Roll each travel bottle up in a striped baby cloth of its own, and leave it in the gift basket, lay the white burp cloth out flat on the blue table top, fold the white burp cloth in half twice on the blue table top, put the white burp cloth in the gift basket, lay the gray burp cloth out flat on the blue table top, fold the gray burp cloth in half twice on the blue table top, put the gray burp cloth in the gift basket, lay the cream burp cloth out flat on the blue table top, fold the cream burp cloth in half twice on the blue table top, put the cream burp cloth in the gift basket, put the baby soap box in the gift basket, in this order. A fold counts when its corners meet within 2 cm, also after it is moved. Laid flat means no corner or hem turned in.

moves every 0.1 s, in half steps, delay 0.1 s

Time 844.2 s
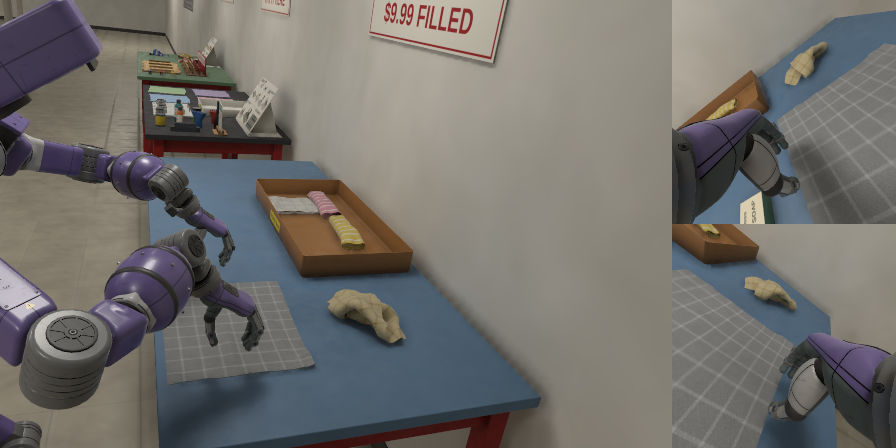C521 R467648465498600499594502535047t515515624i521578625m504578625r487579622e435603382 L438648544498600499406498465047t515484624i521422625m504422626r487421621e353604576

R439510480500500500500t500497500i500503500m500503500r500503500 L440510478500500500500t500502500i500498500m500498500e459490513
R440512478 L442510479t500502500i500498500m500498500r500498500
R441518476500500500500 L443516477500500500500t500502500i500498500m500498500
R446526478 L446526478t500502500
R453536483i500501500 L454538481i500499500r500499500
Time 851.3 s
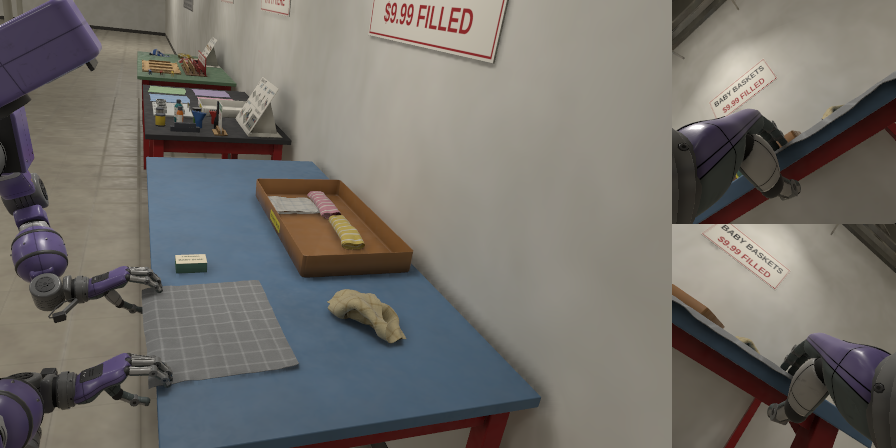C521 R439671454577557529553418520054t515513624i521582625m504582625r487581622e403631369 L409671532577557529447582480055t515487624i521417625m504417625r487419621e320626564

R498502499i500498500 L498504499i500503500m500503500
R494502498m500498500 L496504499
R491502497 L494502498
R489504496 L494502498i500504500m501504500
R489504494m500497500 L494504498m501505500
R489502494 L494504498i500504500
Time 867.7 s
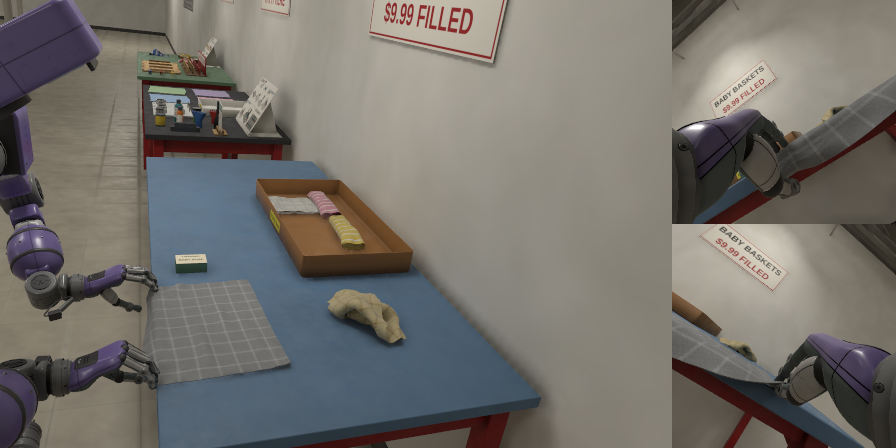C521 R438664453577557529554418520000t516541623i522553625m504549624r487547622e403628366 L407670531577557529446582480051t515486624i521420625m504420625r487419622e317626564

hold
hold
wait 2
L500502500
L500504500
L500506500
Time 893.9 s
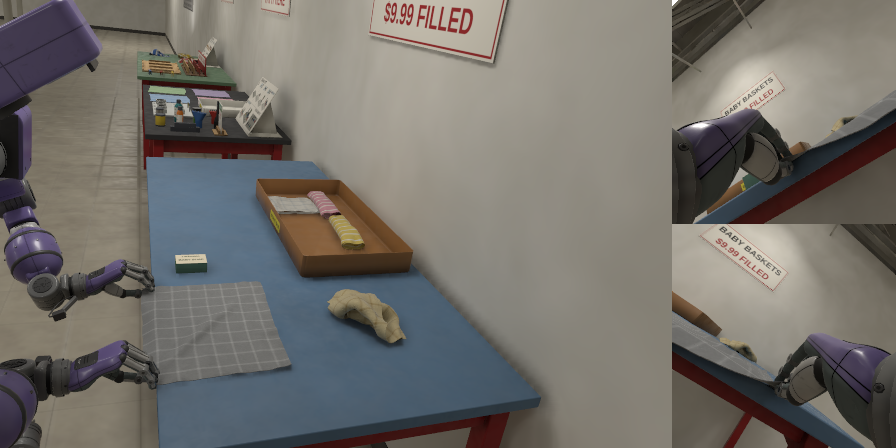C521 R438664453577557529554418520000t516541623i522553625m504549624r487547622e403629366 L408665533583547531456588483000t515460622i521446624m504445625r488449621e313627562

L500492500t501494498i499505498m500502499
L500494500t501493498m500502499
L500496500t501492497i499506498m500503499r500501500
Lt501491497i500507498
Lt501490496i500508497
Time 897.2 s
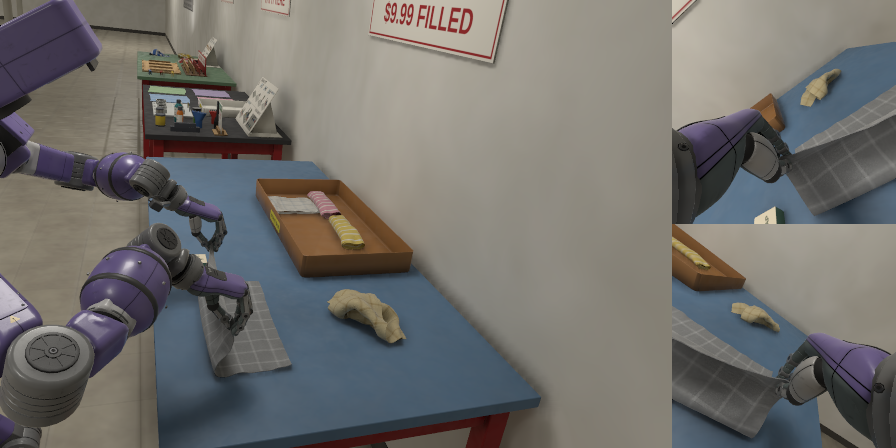C521 R475639467515599505592484535000t516542623i522554625m504549624r487547622e434607383 L446639547515599505408516465000t515458622i521446625m504448624r488451620e353611574

R543530516491502524500 L543532516492500523500
R541532515492502523500e520494544 L542532518492500521500
R541534515492500521500 L542534518492500521500
R536532513494500517500 L538532514493500519500
R528528510495500513500 L530526511495500513500
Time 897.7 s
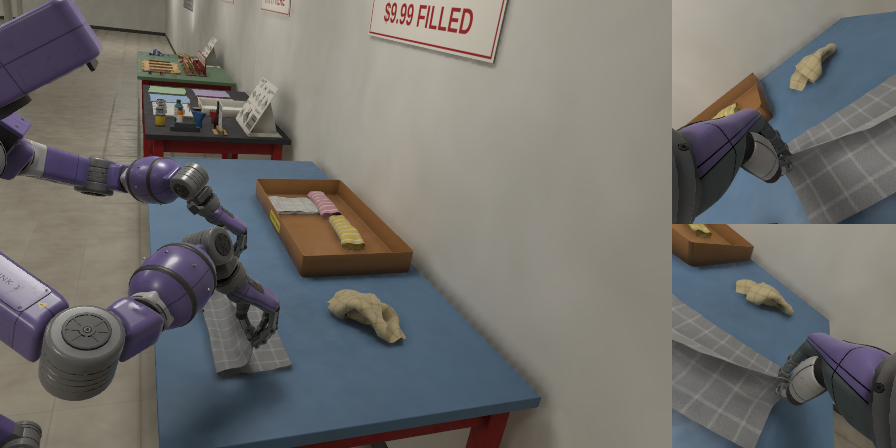C521 R485648471494600498594507535000t516542623i522554625m504549624r487547622e439606394 L456648551494600497406493465000t515458622i521446625m504448624r488451620e367611569

R521522508497500509500 L521520508497500509500
R515514506498500506500 L515514506498500506500
R509508503 L508510503
R504502501500500500500
hold
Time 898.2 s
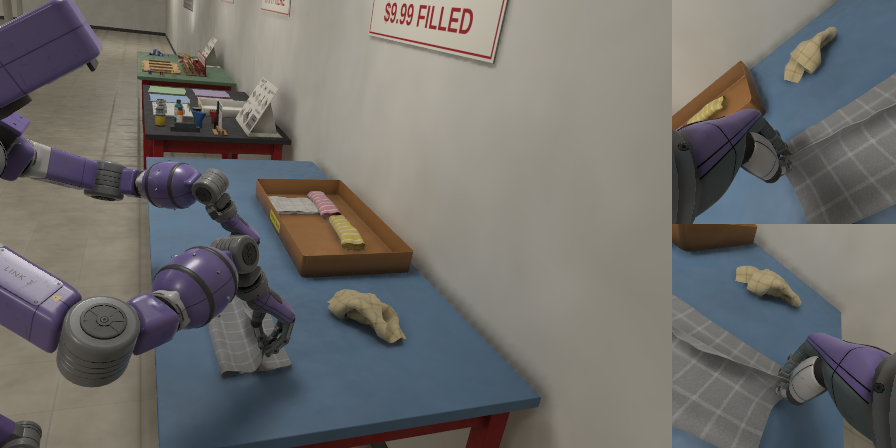C521 R489652473487599495593514534000t516542623i522554625m504549624r487547622e440606398 L460652552487599495407486466000t515458622i521446625m504448624r488451620e371611566

hold
hold
hold
hold
hold
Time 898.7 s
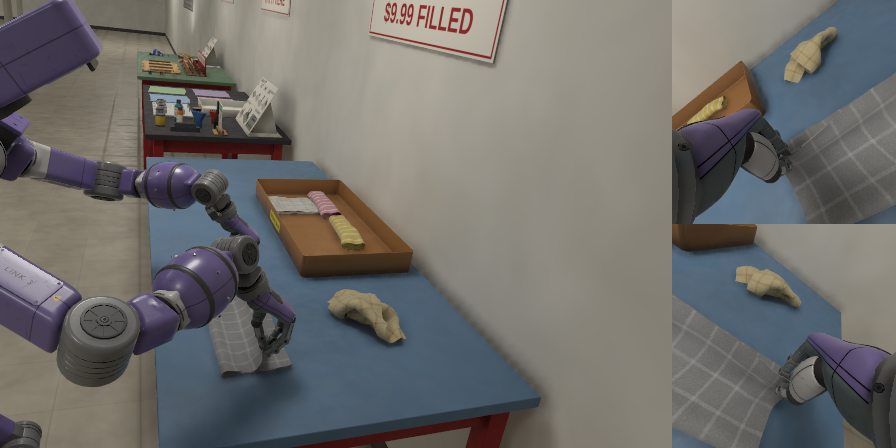C521 R489652473487599495593514534000t516542623i522554625m504549624r487547622e440606398 L460652552487599495407486466000t515458622i521446625m504448624r488451620e371611566

hold
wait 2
R502504501 L504502501499500502500
R506506502499500502500 L507506505
R509510505 L509510505
R512512507 L511512506
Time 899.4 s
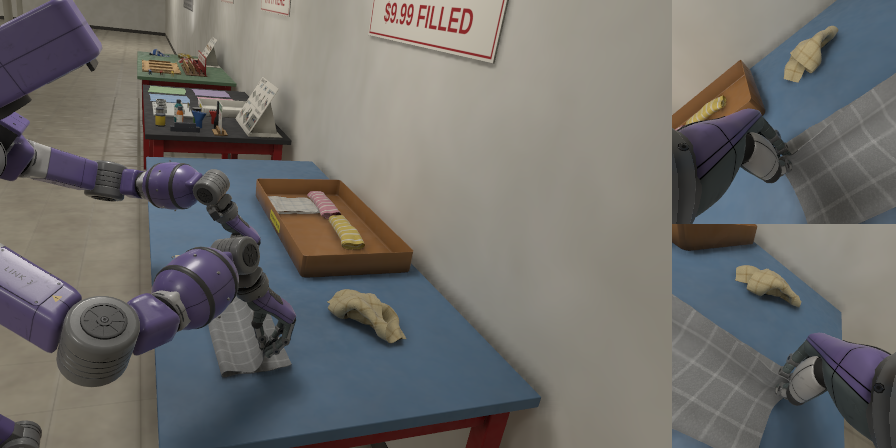C521 R490653473486599495593515534000t516542623i522554625m504549624r487547622e440607400 L461653553487599495407486466000t515458622i521446625m504448624r488451620e372611565

R517516506499500502500 L515516506499500502500
R519520507 L519518507
R519520507499500502500 L519520507501500503500
R516520508 L518520509501500503500
R516516508 L517518506499500502500
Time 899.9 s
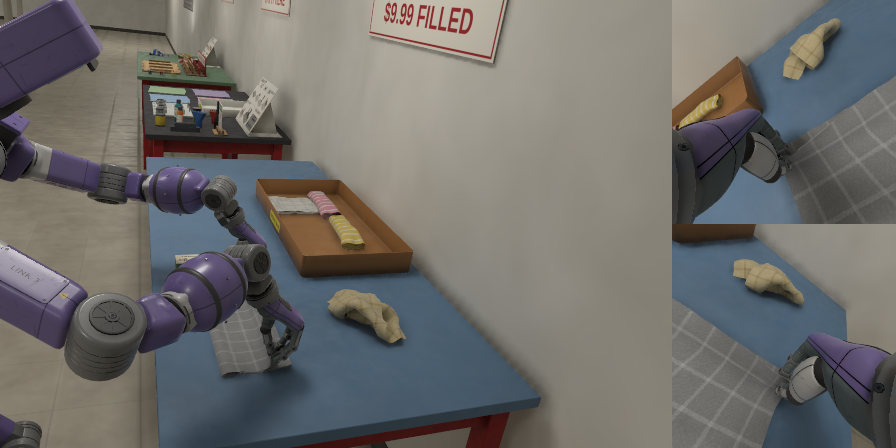C521 R494657475485599494592516534000t516542623i522554625m504549624r487547622e440608404 L465658555485599495407484466000t515458622i521446625m504448624r488451620e376612562

R514514507499500502500 L512514507
R511510504 L511510504
R508508503 L507508505500500500500
hold
hold
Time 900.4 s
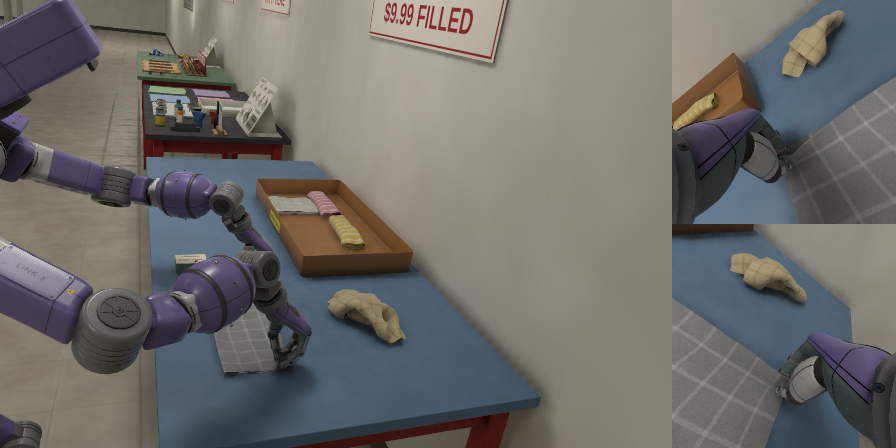C521 R497660476484598494592517534000t516542623i522554625m504549624r487547622e440608408 L468661556484598494408483466000t515458622i521446625m504448624r488451620e378612561

R500500500
L500500500
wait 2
R504500501t501512496i499491497m501498499r500501500 L504500501t502490497i500509497m501503499r500499501
R508500503t500505498i499496498m501501500r500505500 L508500503t501497499i500504498m500499500r500495501
R508500503t499494501i499504500m500509501r500509500 L508500503t500506502i500496500m500493501r500490501
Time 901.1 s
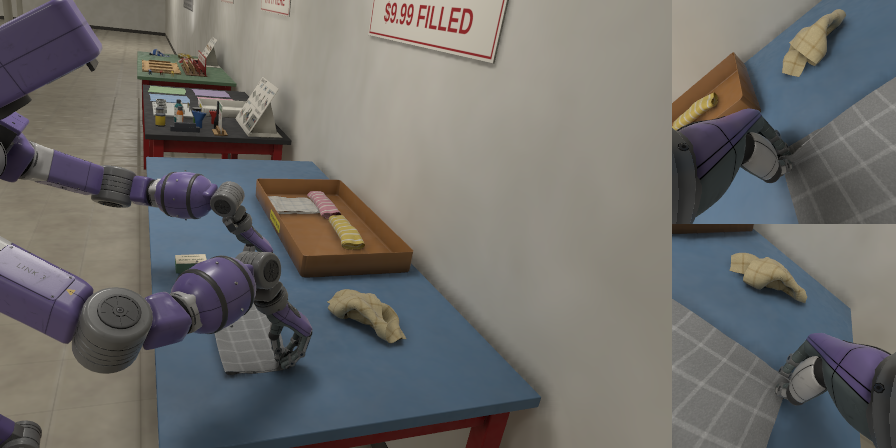C521 R498660477484598494592517534000t516542623i522555626m504550624r487548622e441608408 L468661556484599494408483466000t515458623i521446625m504447625r488449621e379612560

R506502502t499495501i499502500m500507501r500508500 L506502502m500495501r500493501
R506500502t500489502i500507500m500511501r500511500 L506500502t500512501i500491500m500491500r500491500
R506500502t500491501i500507500r500509500 L508500503t500508500m500494500
R509500503t500494500i500505500m500505500 L511500506t500505500i500496500m500496500
R515502506r500503500 L512500507
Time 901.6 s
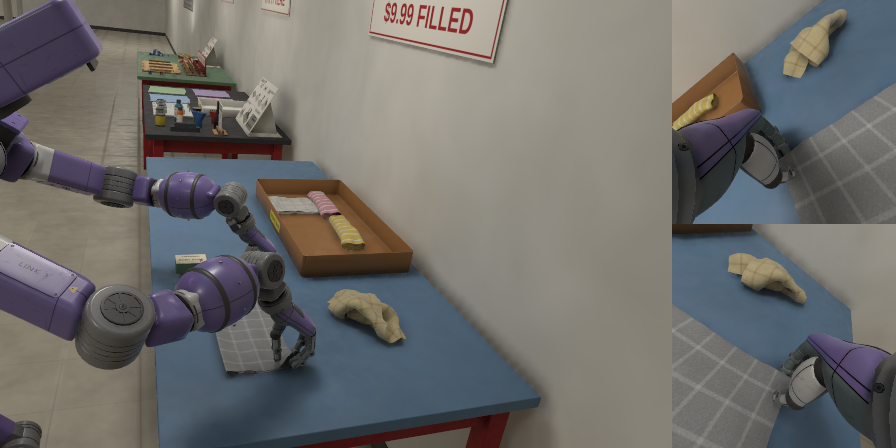C521 R500661477484598494592517534017t515531625i521563626m504563626r487563622e441608410 L470661557484599494408483466017t515469624i521437625m504437625r488437621e381611559

R517500506 L514500507
R518500504 L516500508r500499500
R518498504 L518500509
R517500506 L516500508
R517500506 L516500508
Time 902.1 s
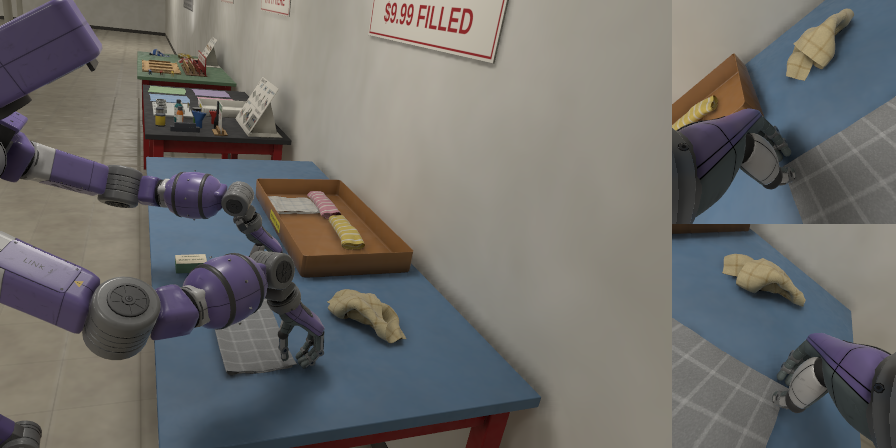C521 R504661479484598494592517534018t515531624i521563626m504563625r487564622e441606415 L475661560484598494408483466018t515470624i521437625m504437625r488436621e385610556

R518498504t500498500i500502500m500502500r500502500 L516498510t500501500i500498500m500498500r500499500
R516488504 L512488507
R510478502t500498500i500502500m500502500r500502500 L509480505t500502500i500498500m500498500r500498500
R508474503 L507474505
R508474503 L507474505i500499500
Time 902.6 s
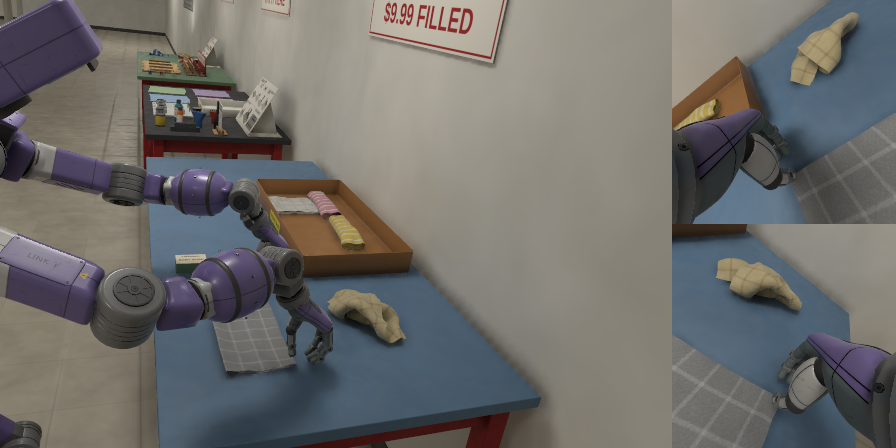C521 R508657480484599494592517534022t515528624i521565626m504565625r487566622e442604418 L478657561484599494408483466022t515472624i521435625m504435625r488434621e388607555

R506484502 L506482502
L502494501
hold
hold
R494496500t500499500i500501500m500501500r500501500 L495496496t500501500i500499500m500499500r500499500
R488492498501500498500t500498500i500502500m500502500r500502500e501496479 L490492492501500498500t500503500i500498500m500497500r500498500
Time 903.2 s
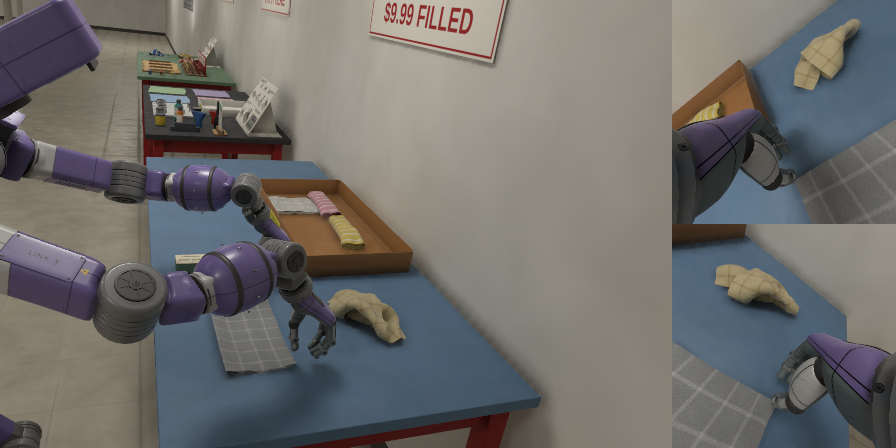C521 R507654480484599494592517534023t515528624i521566626m504566625r487567622e443603418 L478655561484599494408483466023t515472624i521434625m504434625r488433621e388606555

R480486497502500494500t500497500i500503500m500503500r500502500 L483486487501500496500i500498500
R474482497502500494500r500502500 L478482485502500494500t500503500i500498500m500498500r500498500
R467478496502500494500t500496500i500503500m500503500r500503500 L475478480503500492500t500503500i500497500m500497500r500497500e466502528
R465474496503500492500t500498500 L472476479503500492500i500497500
R466476494503500492500t500497500i500503500m500503500r500503500 L472476479503500492500t500503500i500497500m500497500r500497500
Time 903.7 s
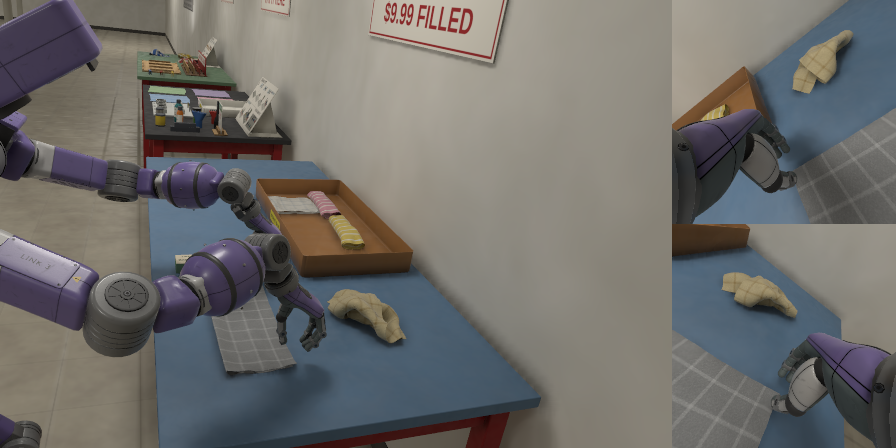C521 R500649479491599496593510535031t515524624i521570626m504570625r487571622e442603409 L472649556490599497407490465032t515477624i521430625m504429625r488429621e380608561

R470482493502500494500 L475480480502500494500i500498500m500498500r500497500
R480486497501500496500t500497500i500503500m500503500r500503500 L484486486501500496500t500503500i500498500m500498500
R485490499501500498500r500502500 L488490491
R492494499i500501500m500501500 L493494495
hold
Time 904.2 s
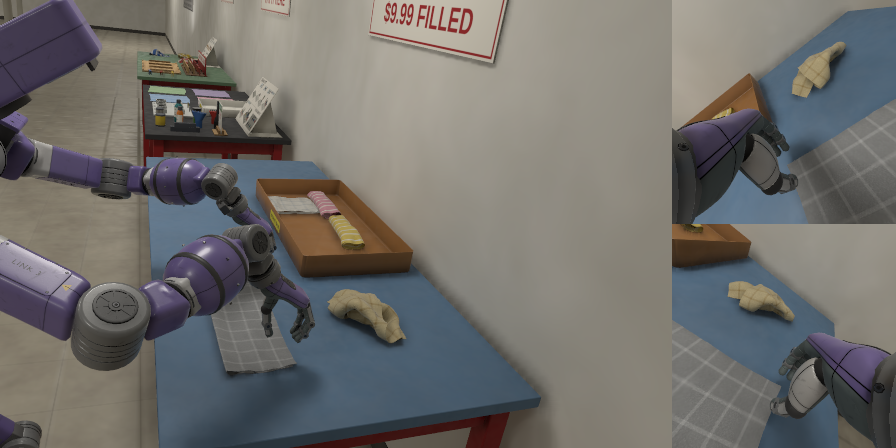C521 R496646478493600497594507535037t514521624i521573626m504573625r487574622e442604404 L468646554493600498407493465037t514480624i521427625m504427625r488427621e376608564

hold
hold
hold
R499500502501502498500 L501500498501506498500
R497500503501506498500 L499500497501510498500t501500500
R496500505501512498500 L498500495498516499500
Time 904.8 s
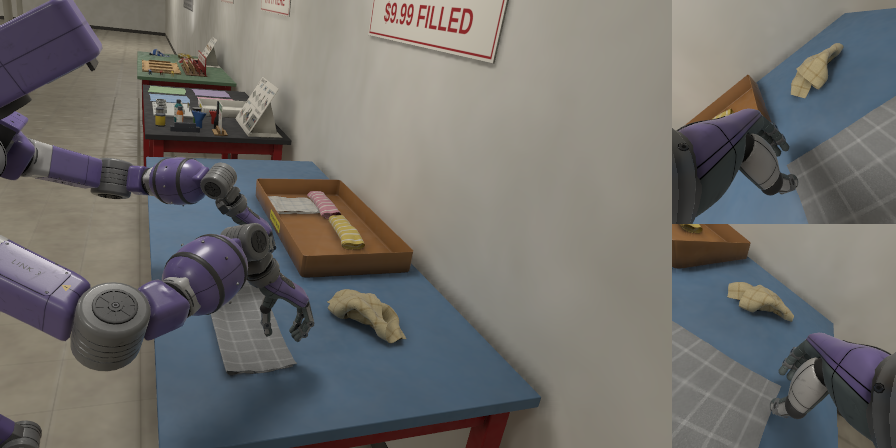C521 R496646478494600498594506533038t514521624i521573626m504573625r487574622e442604404 L468646553494600498405493468037t515480624i521427625m504427625r488427621e376608564

R495500507500514500500t501500500i500499500m500499500r500499500 L498500493498524499500t500499500
R493502506500518500500 L498502493499530497500t500499500m500501500
R492502505501520498500t500501500i500498500 L497500490499532497500t500500501r500501500
R491500507499520497500i500499500 L496500488499534497500t500496500i500503500m500502500
R493500508499520497500 L496500488501534498500t500499500i499500500m500501500
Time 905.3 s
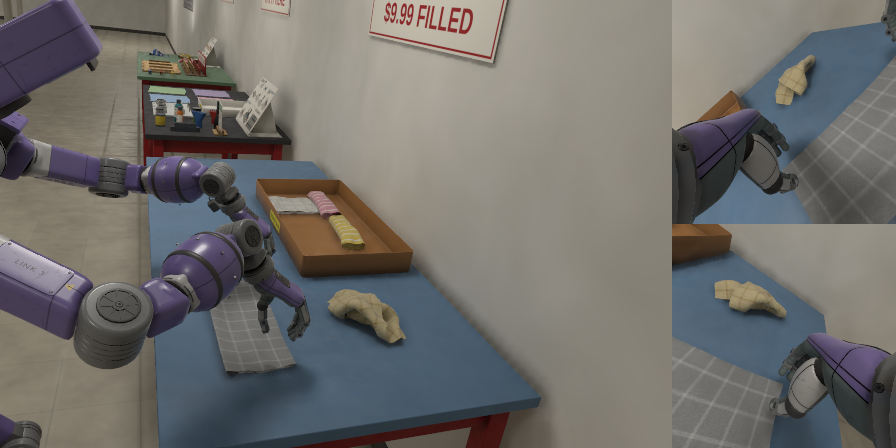C521 R494646480495600499598505517036t515521624i521571626m504572625r487573622e442605407 L468646551495600499400495495035t515478625i521428625m504428625r488427621e373608566

R493500508501520498500 L497502490500534500500i500501500
R493502508501522498500m500499500r500499500 L497502490498534499500
R493502508498522499500 L497502490499534497500
R493502508498520499500i500499500 L497502490499534497500r500501500
R493502508499520497500t500501500e502498518 L497502490499536497500
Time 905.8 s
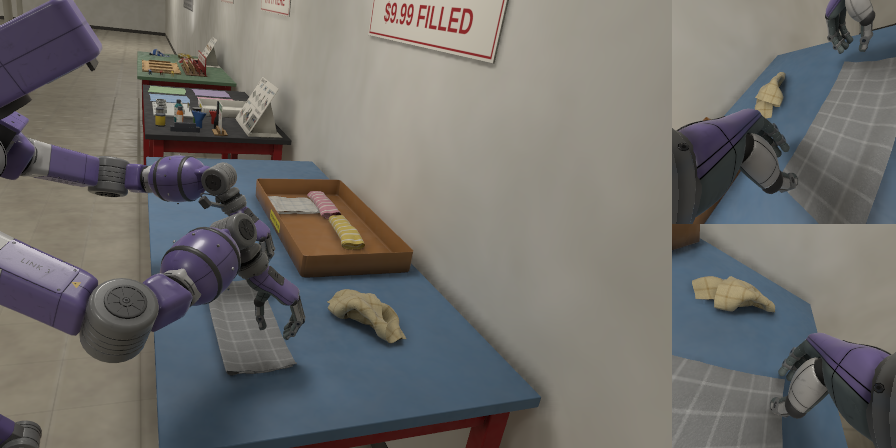C521 R492646482496600499600504498035t515522624i521571626m504571625r487572622e441606413 L467647548496600500403496525034t515478624i521429625m504429625r488428621e373608566

R493502508501520498500t501500500r500499500 L498502489499536497500t500499500
R493502508501520498500t500501500m500499500 L497502490500534500500i500501500m500501500
R493502508501520498500t501500500 L497502490498534499500i499500500m500501500r500501500
R491504507499520497500t500505499i500497499m500499499 L497504490499534497500t500495499i500502500m500502500
R493504508499520497500t500502500i500499500m500499500r500499500 L497504490501534498500t500499500i500499500m500501500
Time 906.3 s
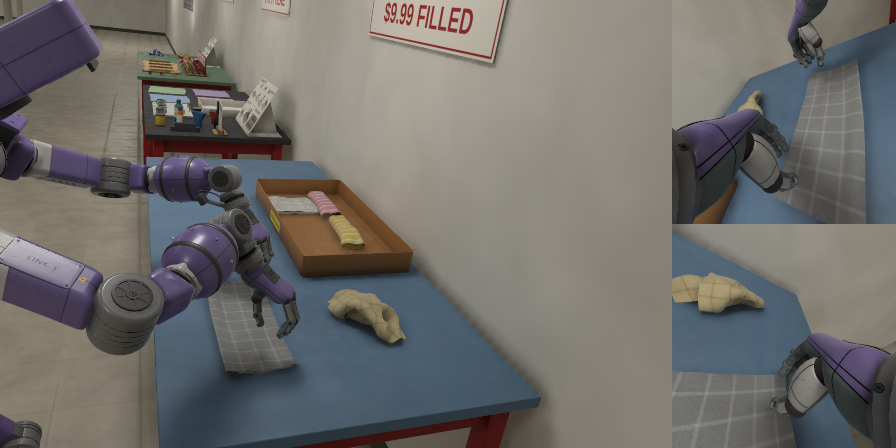C521 R490647484498600500598502480032t515523624i521570625m504570625r487571622e441607418 L466648546498600500416498555031t515476624i521429625m504430625r488429621e376608565

R493506508499520497500t500503500i500497500m500499500 L498504489501534498500t500496500i500502500m500501500
R493508508500520500500t500500501i500500501r500499500 L496506488498536499500t500501500i500499500r500501500
R493508508500520500500t500504500i500498500m500499500r500499500 L495508490498534499500t500496500i500503500m500502500
R491512507501522498500t500501500i500499500m500498500r500498500 L497512490499534497500t500499500r500502500e519492488
R491522507499520497500 L497522490501532498500t500497500
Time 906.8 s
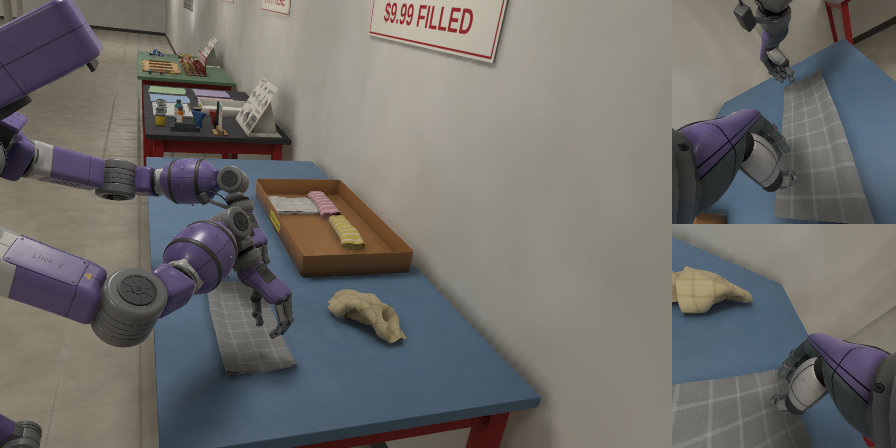C521 R488649486499600500592501462026t515527624i521567626m504569625r487569622e440608424 L465650543499600500437500578026t515473624i521432625m504432625r488430621e380607562

R493532508499518497500 L497532490501530498500t500501500
R496542505500512500500 L498544493500520500500
R499546502 L501546498
R500540500 L500540500
R500526500 L500528500
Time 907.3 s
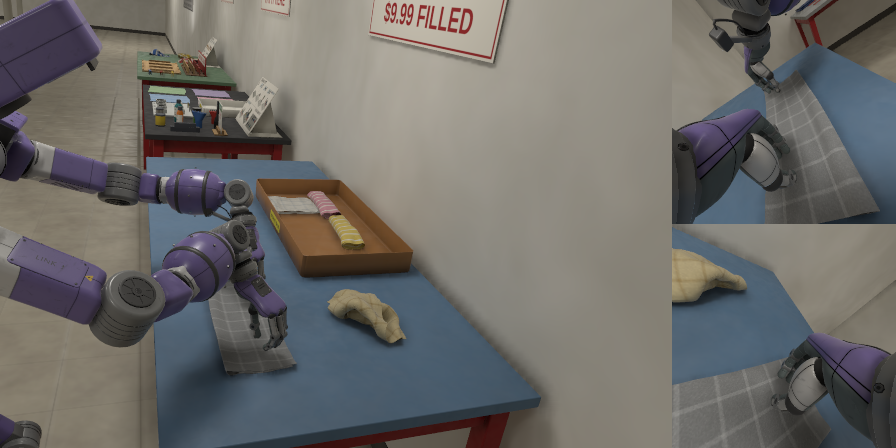C521 R487659487499600500589501453026t515526624i521567626m504568625r487568622e437613428 L465660541500600500449500586026t515473624i521432625m504432625r488431621e383610558

R500514500 L500514500
hold
hold
R498500499
R500504500 L500504500
R500510500 L500510500
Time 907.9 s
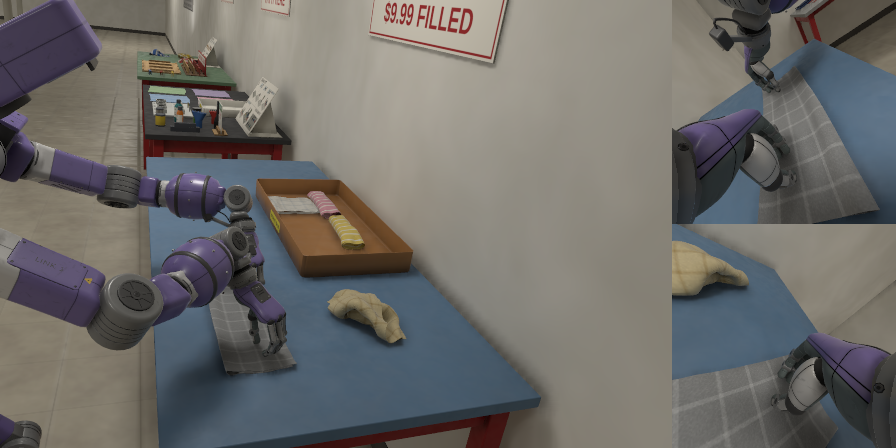C521 R487661487500600500589500454026t515526624i521567626m504568625r487568622e437614428 L465662541500600500449500586026t515473624i521432625m504432625r488431621e383611557

L500510500
L500506500
R500500500 L500504500
R500502500
R500504500
R500504500
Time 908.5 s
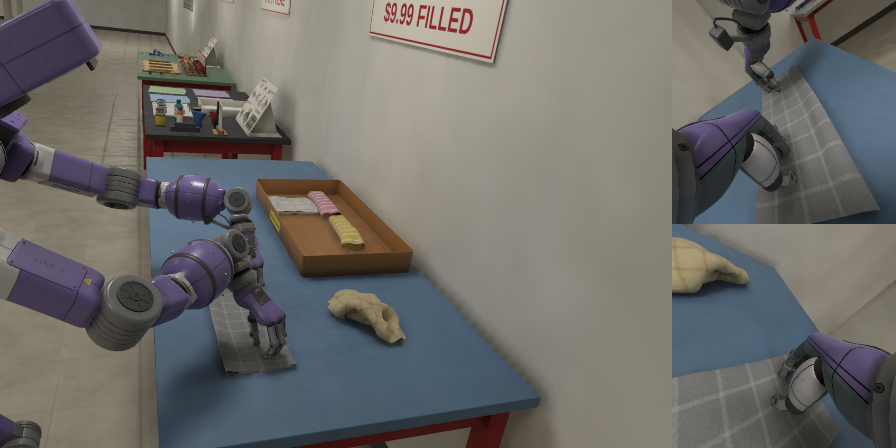C521 R487663487500600500589500454026t515526624i521567626m504568625r487568622e436614428 L465663541500600500449500586026t515474624i521433625m504433625r488431621e383611557

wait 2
R502502501500498500500 L498504499
R504502501500496500500i500501500 L494502500500496500500
R507502505500492500500 L488502498500490500500
R511502506500486500500 L483504494500486500500
R514502509500480500500i500501500 L479504492500482500500t500501501
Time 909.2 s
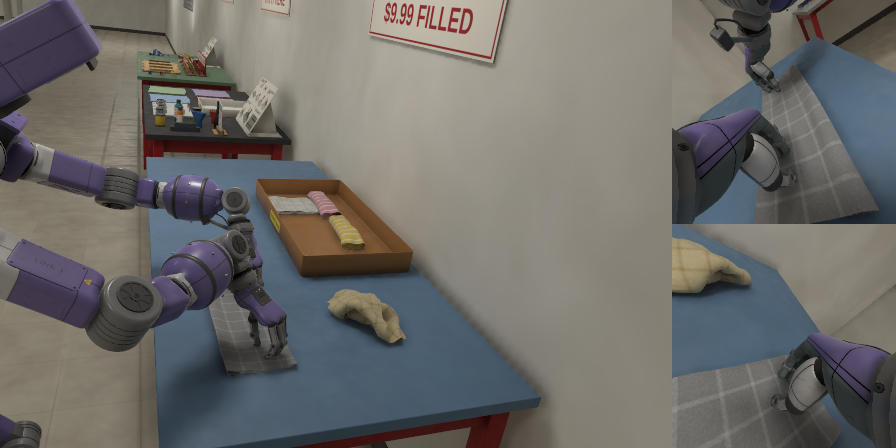C521 R488663488500600500591500457026t515526624i521567625m504568625r487568622e437614428 L463663541500600500445500584026t515474624i521433625m504433625r488431621e379613559

R516502510500478500500 L474504488500478500500
R517502513500476500500 L473504488499476502500i501500501
R519502513500474500500 L471504485499474502500
R518502515500474500500i500502500 L471504485499474502500t501501500
R515502516500474500500 L472506483500474500500i500499500
